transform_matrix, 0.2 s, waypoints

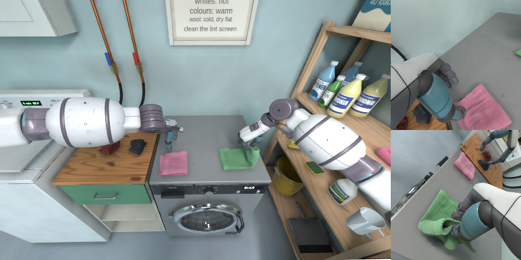R 687 -263 967, 23 -17 -96, 0 98 -18, 0, tips 21 42 154, 31 61 155, 6 61 154. L 683 115 997, 0 0 -100, -100 9 0, 60, tips 21 -18 153, 30 -98 155, 6 -98 155. Base. Head 0 40. Camera 160 0 1517, 76 0 -64, 0 -100 0
right matrix: -0.972 0.003 0.234 0.687 -0.039 0.984 -0.174 -0.263 -0.231 -0.178 -0.957 0.967; gripper: 0.000; thumb: 0.021 0.042 0.154; index: 0.031 0.061 0.155; middle: 0.006 0.061 0.154
left matrix: -0.087 -0.996 0.002 0.683 -0.996 0.087 -0.001 0.115 0.001 -0.002 -1.000 0.997; gripper: 0.060; thumb: 0.021 -0.018 0.153; index: 0.030 -0.098 0.155; middle: 0.006 -0.098 0.155
base: 0.000 0.000 0.000
head: 0.000 0.700

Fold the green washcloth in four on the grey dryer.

right matrix: -0.972 -0.006 0.236 0.686 -0.071 0.960 -0.271 -0.248 -0.225 -0.280 -0.933 0.962; thumb: 0.025 0.074 0.142; index: 0.028 0.043 0.146; middle: 0.007 0.053 0.150
left middle: 0.006 -0.098 0.154
